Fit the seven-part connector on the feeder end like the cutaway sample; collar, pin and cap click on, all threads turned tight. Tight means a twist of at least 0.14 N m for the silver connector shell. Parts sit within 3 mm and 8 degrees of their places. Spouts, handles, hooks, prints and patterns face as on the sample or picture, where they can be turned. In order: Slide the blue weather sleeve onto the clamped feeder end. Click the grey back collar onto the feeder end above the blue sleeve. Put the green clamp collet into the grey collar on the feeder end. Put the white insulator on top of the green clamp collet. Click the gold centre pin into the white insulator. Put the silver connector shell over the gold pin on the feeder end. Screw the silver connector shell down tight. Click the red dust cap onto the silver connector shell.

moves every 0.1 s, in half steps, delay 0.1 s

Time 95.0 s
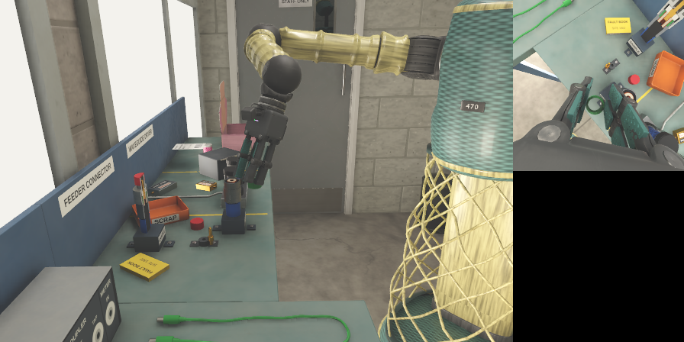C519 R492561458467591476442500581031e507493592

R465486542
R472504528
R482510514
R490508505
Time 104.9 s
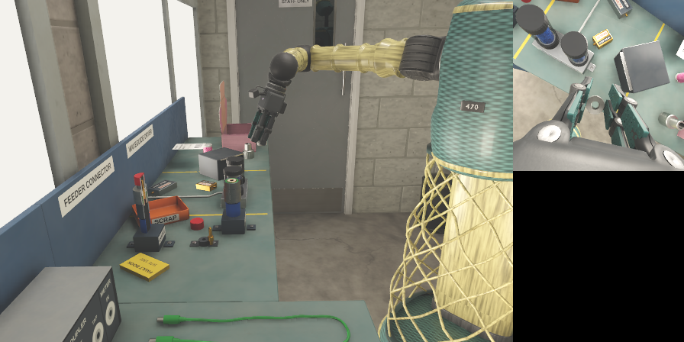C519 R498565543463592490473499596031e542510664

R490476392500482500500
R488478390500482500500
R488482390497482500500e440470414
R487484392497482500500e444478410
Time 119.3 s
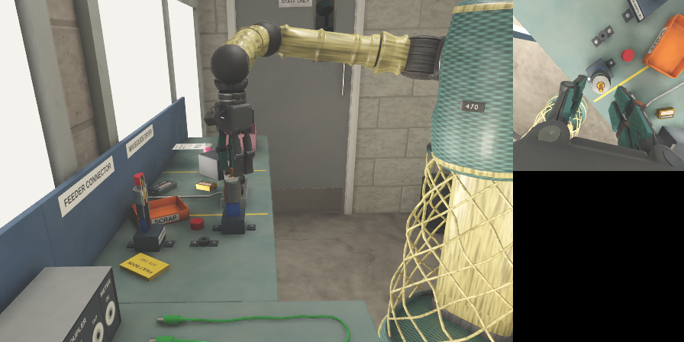C519 R485561467500600500440500580050e506492585

R501446552
R502458582500504500500
R501472603499506499500e518504602
R502484612501506499500e521514605
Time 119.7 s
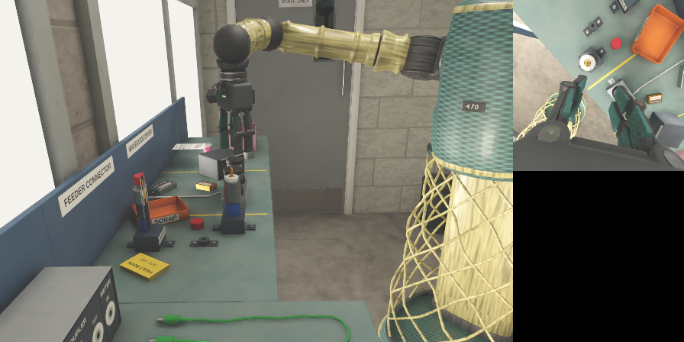C519 R485551483499600499443500582050e509490601

R502492609501506499500
R503496607501506499500
R505498609501506499500
R503502610501506499500
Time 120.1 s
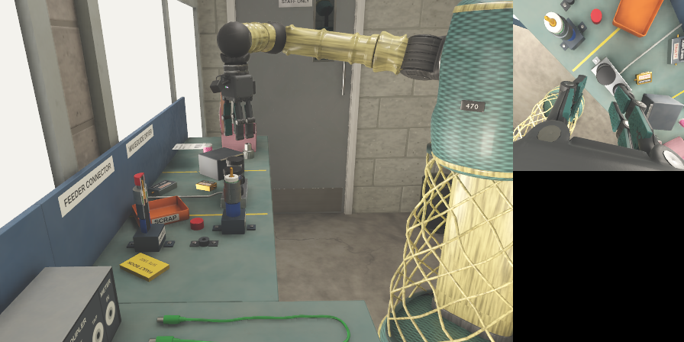C519 R486550507500600500447500585050e516493623

R502506612501508499500
R502508609501508499500
R502508609501508501500
R502508609501508501500
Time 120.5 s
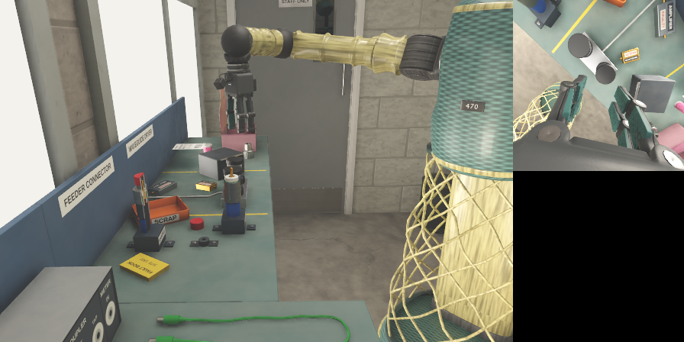C519 R486552532499600499452500588050e527499645

R505512609501506499500
R503514607501506499500
R502516606501508499500
R502518606501508499500
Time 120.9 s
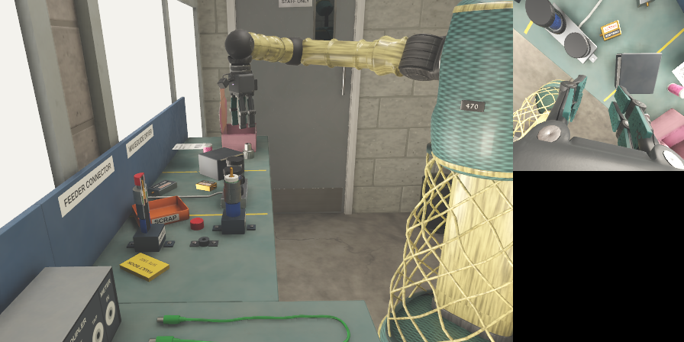C519 R486555556500600499457501590050e541508662

R503520607501508501500
R502522606501508501500
R503524605501506499500
R501528603501506499500e571528553
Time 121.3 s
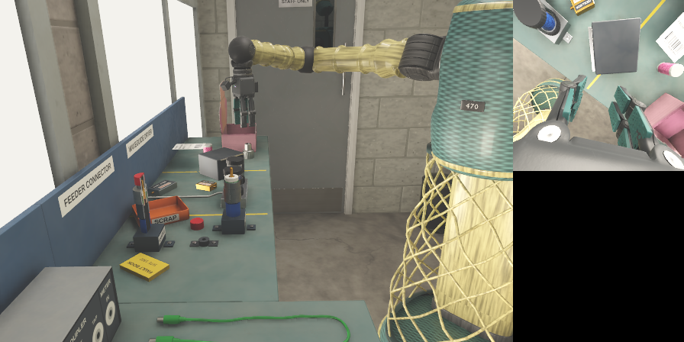C519 R487560580500600499462500592050e556518676

R501532603501506501500e574526550
R503536602501506501500e570532541
R502540596500506500500e567532536
R502548588500506500500e561522531
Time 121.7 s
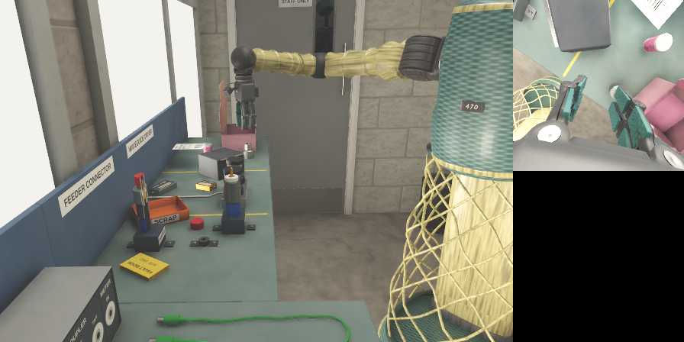C519 R487568602500600499466501594050e572524686

R504554573503504500500
R504552552
R503542530501502501500
R503528511
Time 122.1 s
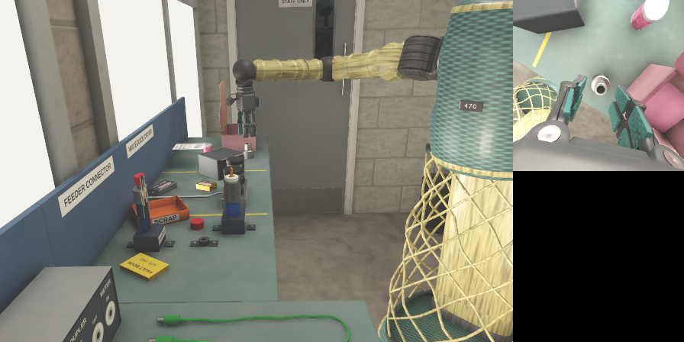C519 R487580615500600500468500595050e581527690

R506516500
R505504494
hold
hold
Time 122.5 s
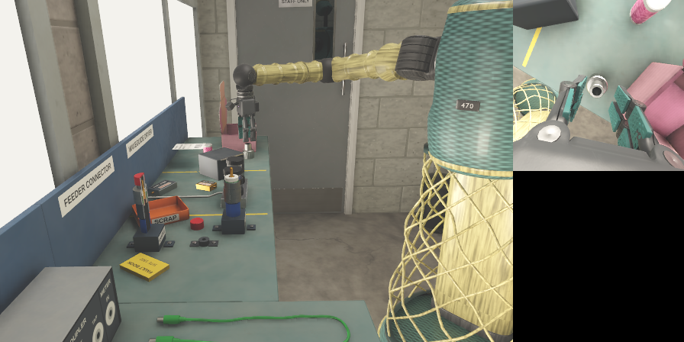C519 R487582616500600500468500595050e582527690

hold
hold
hold
hold
